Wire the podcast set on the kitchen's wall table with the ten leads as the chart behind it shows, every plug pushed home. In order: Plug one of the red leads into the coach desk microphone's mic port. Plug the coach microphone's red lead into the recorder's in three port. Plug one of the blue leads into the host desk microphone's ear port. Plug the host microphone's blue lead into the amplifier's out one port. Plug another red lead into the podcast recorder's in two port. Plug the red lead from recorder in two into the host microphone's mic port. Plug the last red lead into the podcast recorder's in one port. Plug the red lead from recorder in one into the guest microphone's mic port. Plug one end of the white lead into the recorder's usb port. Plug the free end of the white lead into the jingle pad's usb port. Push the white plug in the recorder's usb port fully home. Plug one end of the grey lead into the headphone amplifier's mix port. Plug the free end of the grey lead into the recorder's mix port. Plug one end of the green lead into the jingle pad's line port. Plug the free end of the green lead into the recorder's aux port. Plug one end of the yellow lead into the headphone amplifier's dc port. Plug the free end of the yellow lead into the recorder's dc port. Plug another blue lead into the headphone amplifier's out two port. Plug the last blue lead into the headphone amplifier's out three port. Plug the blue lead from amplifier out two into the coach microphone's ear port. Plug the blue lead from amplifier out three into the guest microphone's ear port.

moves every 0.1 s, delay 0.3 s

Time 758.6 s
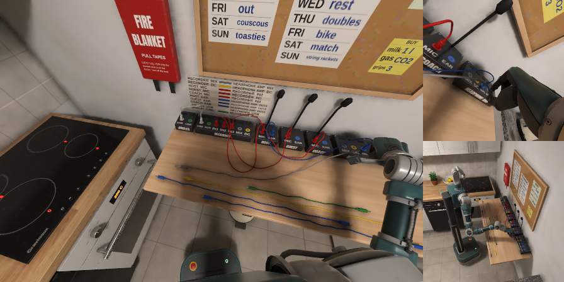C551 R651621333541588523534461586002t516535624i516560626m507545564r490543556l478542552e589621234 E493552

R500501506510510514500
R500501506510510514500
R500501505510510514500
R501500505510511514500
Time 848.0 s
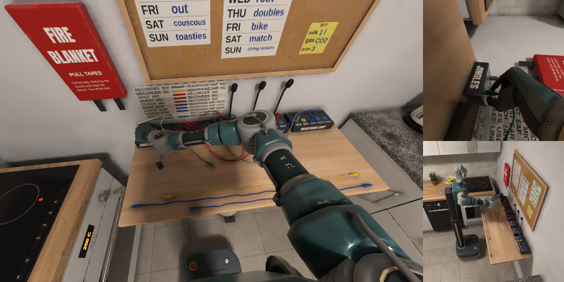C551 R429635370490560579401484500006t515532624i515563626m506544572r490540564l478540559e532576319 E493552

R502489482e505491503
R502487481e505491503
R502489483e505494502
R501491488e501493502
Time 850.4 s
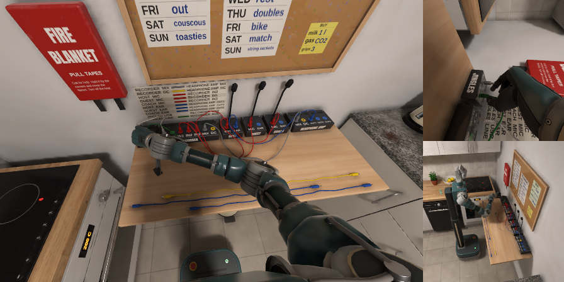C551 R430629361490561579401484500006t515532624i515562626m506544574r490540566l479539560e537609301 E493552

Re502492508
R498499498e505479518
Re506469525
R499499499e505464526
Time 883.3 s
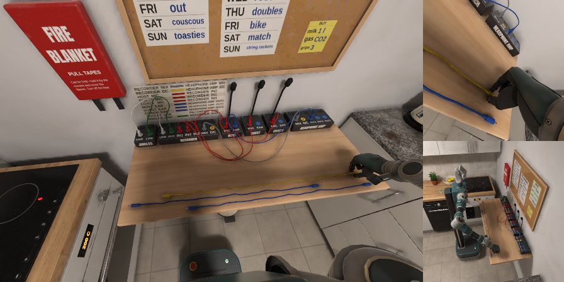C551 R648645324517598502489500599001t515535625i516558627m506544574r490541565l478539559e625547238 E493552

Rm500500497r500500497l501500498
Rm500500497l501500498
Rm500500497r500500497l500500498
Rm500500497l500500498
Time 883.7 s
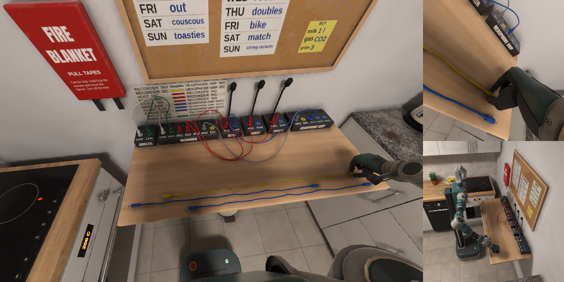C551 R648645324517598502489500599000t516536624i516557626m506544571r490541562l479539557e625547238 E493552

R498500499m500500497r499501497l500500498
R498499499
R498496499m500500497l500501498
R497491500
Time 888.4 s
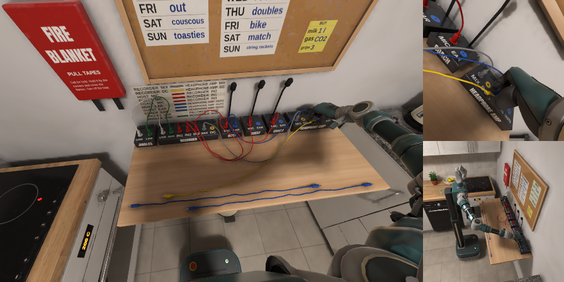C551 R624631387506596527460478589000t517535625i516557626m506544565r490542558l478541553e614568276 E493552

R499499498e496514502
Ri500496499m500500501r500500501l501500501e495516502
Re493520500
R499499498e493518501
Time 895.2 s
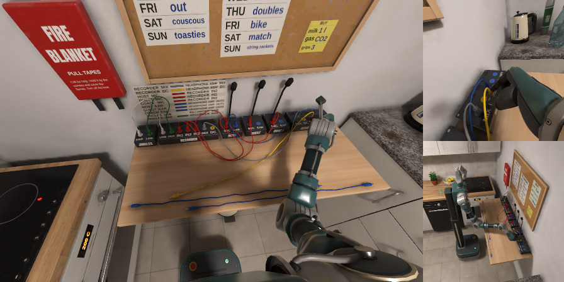C551 R620625387495563577599493513001t515535625i516557626m506544566r490542559l478541553e562625276 E493552

hold
R499499499
hold
hold
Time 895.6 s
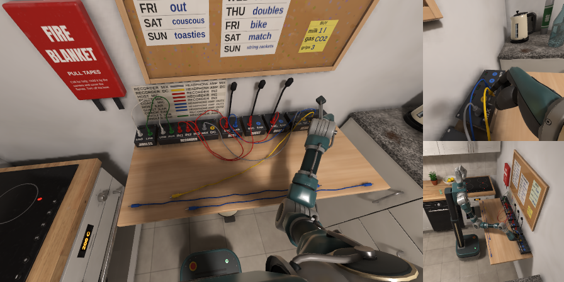C551 R620625387495563577599493513001t515535625i516557626m506544566r490542559l478541553e562625275 E493552

hold
hold
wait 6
R499500507501500502500t501509497i501492497m500500501l500500501
R498501516501500504500t501514496i502487496l501500500
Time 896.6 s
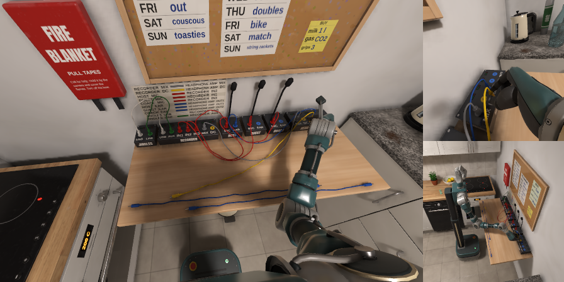C551 R620625387495563577599493513001t515535625i516557626m506544566r490542559l478541553e562625275 E493552

R498502523500500505500t502516494i503485494m500500499r499500499l500500499
R498503523500500505500m500500497r499501498
R499504515t503517494i503483494l500501498
R499506505t502515495i502485495m500501498r500501498
hold
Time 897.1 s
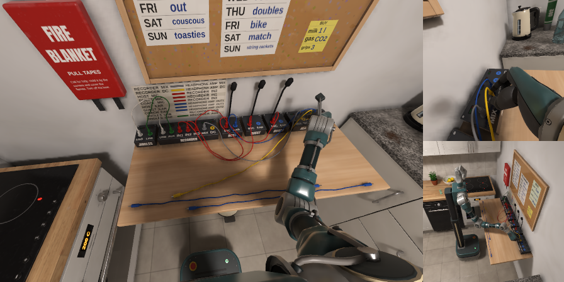C551 R620626394491563577599498513000t515536624i516557626m506544566r490542558l478541553e562621283 E493552

Ri502484494
Rt503515495
hold
hold
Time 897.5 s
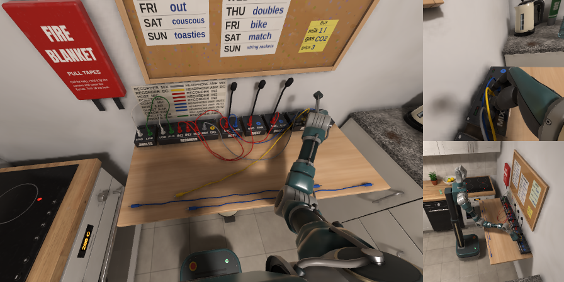C551 R620628397490562578599500513000t515536624i517557626m506545563r490543556l478542551e562620284 E493552

hold
hold
R498501499
R498503499501500500500
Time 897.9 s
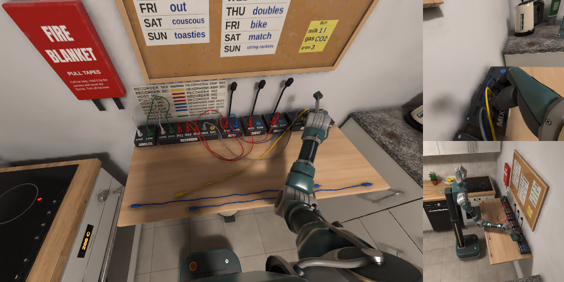C551 R620628397490562577599500513000t515536624i517557626m506545563r490543556l478542551e562620284 E493552

R498504499
R499503498
R499503498t503517494i502483493
R499504499
Rt503520492i503480492
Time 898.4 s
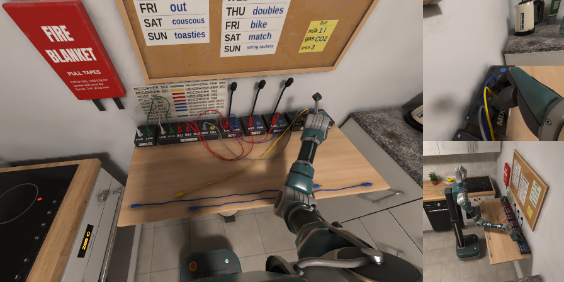C551 R619629397490562578599500513000t516536624i517557626m506545563r490543556l478542551e562620283 E493552

Rt503523491i504478491
Rt503526489i505475489
Rt504528487i506472486
Rt504530486i506469484
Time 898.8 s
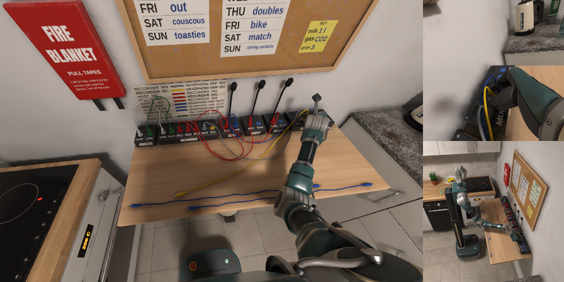C551 R620630397490561578599499513000t517537624i516557626m506545563r490543556l478542551e562620283 E493552

R499504499m500500499
R498505499
R498505499
hold
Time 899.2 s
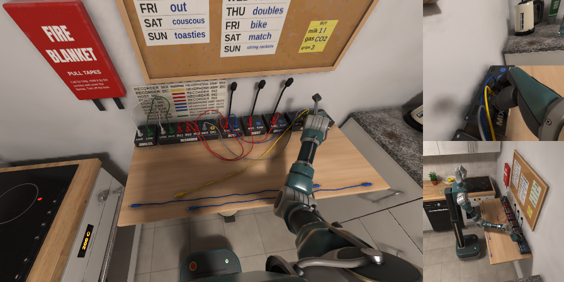C551 R620630397490561578599499513000t517537624i516557626m506545563r490543556l478542551e562620283 E493552

hold
hold
R498504498
R498505498
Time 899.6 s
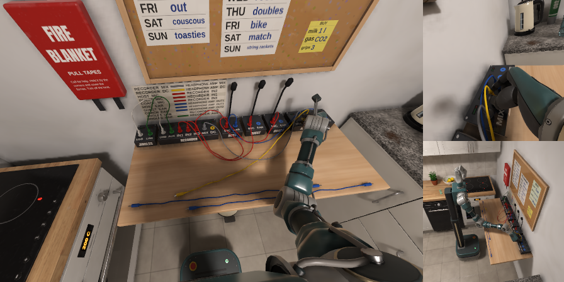C551 R620630398490561578599499513000t517537624i516557626m507545562r490543556l478542551e562620284 E493552

R497507498
R497510498
R497513498t502529486i506469484
R496514499
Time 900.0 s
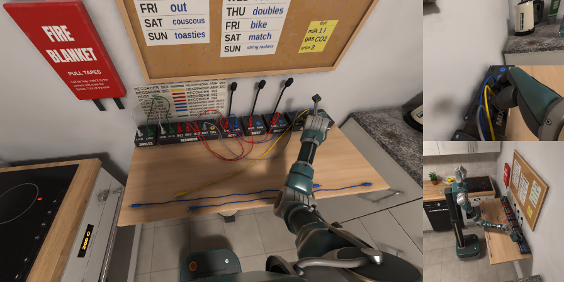C551 R620630397490561579599499513000t518537624i516557626m507545562r490543556l478542551e562621283 E493552

R496514499
R496512499
R497508499i506468483
R498503499
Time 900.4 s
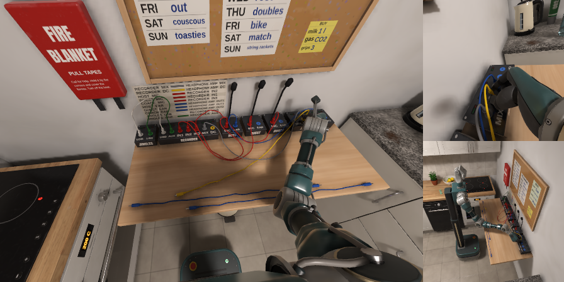C551 R620631398491560579599498513000t519538624i517557626m507545562r490543556l478542551e562621284 E493552

R498502499
hold
hold
R496504498500500497500
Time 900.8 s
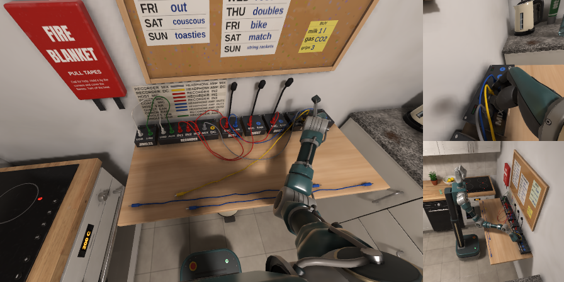C551 R620631397490561578599499513000t518538624i516557626m507545562r490543556l478542551e562621284 E493552

R495505498500500493500
R495508498500500494500
R495511498500500497500
R496514498e502502496
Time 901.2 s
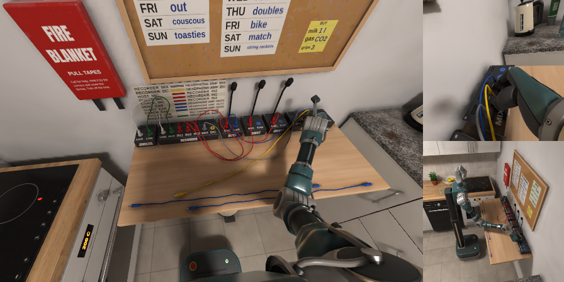C551 R620631397493561579599494513000t518538624i516557626m507545562r490543556l478542551e561621283 E493552

R497516498e503501497
Re502501498
R497511499
R497506499
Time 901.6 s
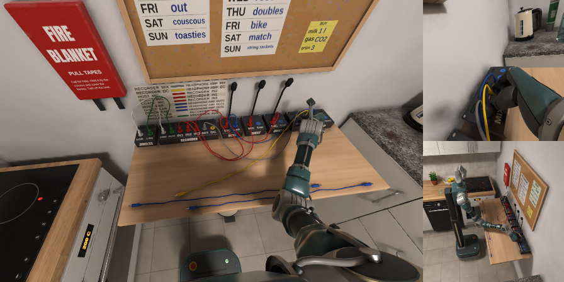C551 R619632398496560580599491512000t519538624i516557626m507545562r490543556l478542551e561622282 E493552

R498501499
R498500499
hold
hold
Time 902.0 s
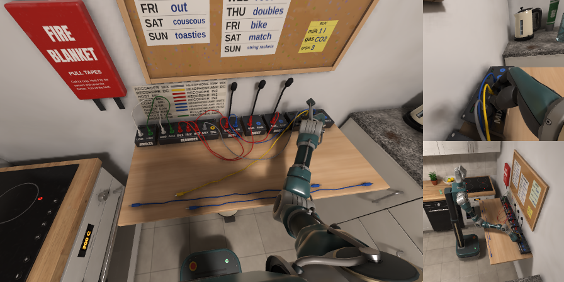C551 R619632397495561579599491512000t518538624i516557626m507545562r490543556l478542551e561622282 E493552

Rt502522491i505475489
Rt500508497i501491497
Rt500499500i500501500
Rt500499500i500501500
Rt500498500i500501500
Rt500498500i500501500
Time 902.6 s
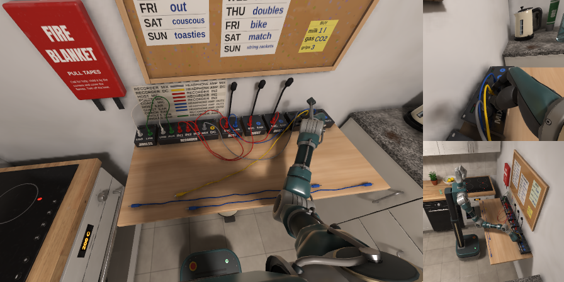C551 R619632397495561579599491513000t517537624i516559626m507545562r490543556l478542551e561622281 E493552

Rt500496500i500503499
Rt500497500
Ri499503499
Rm500500502r500499501l500499501
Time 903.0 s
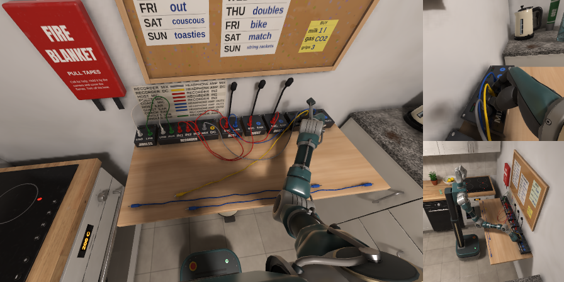C551 R619632397495561579599492513004t518534624i516561626m507545562r490543556l478542551e561622281 E493552

Rt499500500i499500500r500500503l500500503
Rt498499500i500499500m500499507r500498506l501498505
R500498497i500498500m500499508r500499503l500499503
R500496494r500497504l501497504
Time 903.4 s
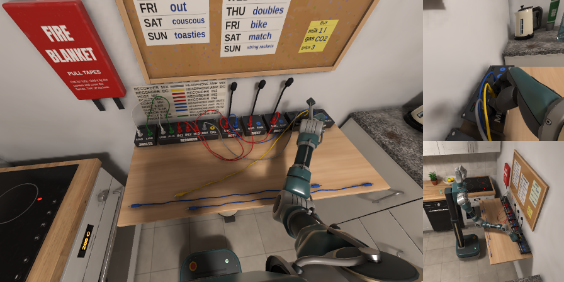C551 R619632397495561579599492513007t518532624i515564625m507545563r490543557l478541552e561622281 E493552

R501493489m500501503r500498503
R501488483m500500502l501499503
R500484477501499499500m500500502r500500502
R497482474500495498500
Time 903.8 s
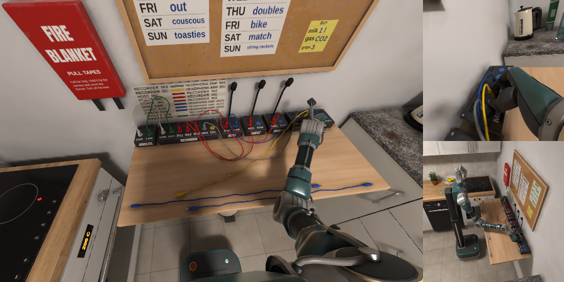C551 R619631395495561579599492513007t516532624i515563626m507544571r490540563l479538557e561623279 E493552

R493483473499491498500m499500502r500501502l500501501
R489485475499486498500
R486487476498482497500l500500501
R484488477498480496500
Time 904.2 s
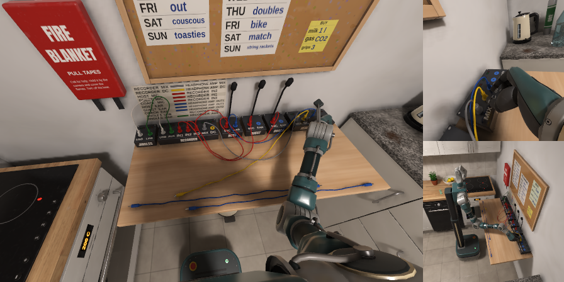C551 R619626387493561579598490517007t516532624i515562626m507544573r490540565l479539559e563626274 E493552

R483487477498480496500
R482488477498480497500
R481488478498480496500e537486468
R477489478498480496500e533485470
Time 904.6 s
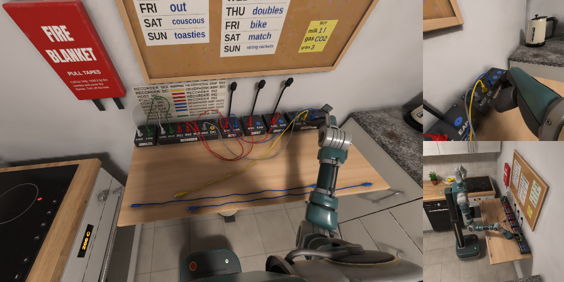C551 R612621377477564573591487540007t516532624i515562626m506544574r490540566l479539560e573627260 E493552

R472491477498481495500
R463494476498483495500
R455496477497484494500
R450497477497484493500
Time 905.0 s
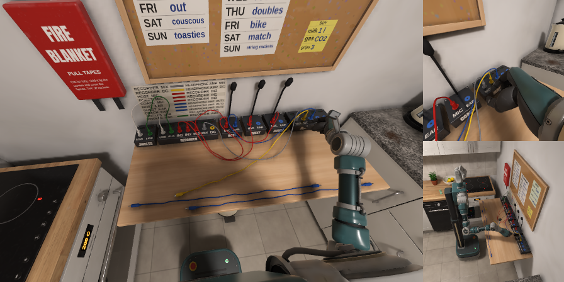C551 R601617367461569561573483566007t516532624i515562626m506544574r490540566l479539560e588622245 E493552

R448498477497484493500
R447499476497484493500
R448499476497485493500
R448499476497485493500
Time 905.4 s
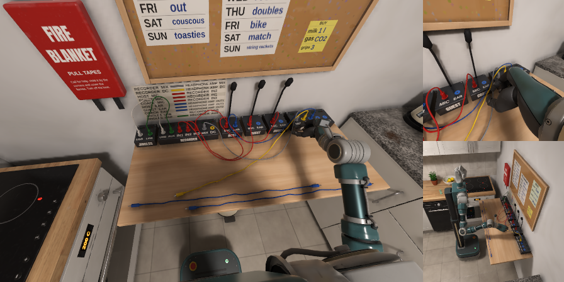C551 R585616358456574551558480579007t516532624i515562626m506544574r490540566l479539560e590621239 E493552

R447498477497485493500
R447498477497484493500
R447499477498484493500
R447499477498485493500
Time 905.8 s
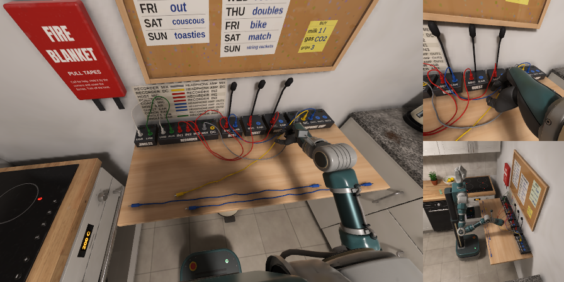C551 R561616347455582536535479591007t516532624i515562626m506544574r490540566l479539560e591619234 E493552

R447498477497485493500
R447498477497485493500
R447499477497485493500
R446499476497485493500
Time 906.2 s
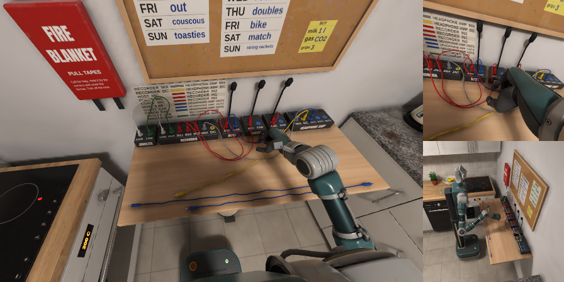C551 R540616337457587524513479597007t516532624i515562626m506544574r490540566l479539560e592619237 E493552

R446499476497484493500
R445499477497484493500
R445500478497485493500
R445500477496486493500
